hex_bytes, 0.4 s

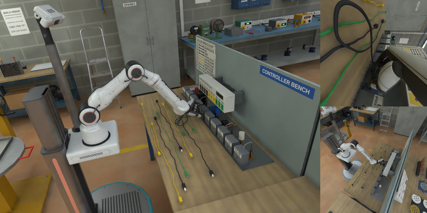R 213 881 1454, 77 62 19, -23 -1 97, 2, tips 25 50 154, 26 83 156, 9 64 89, -14 62 79, -32 60 72. Base. Camera 912, -5 47 88, 99 11 0

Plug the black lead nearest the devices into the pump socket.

7C37FD85D800800800FFF800800800800800800800800800800800800800800800800800800
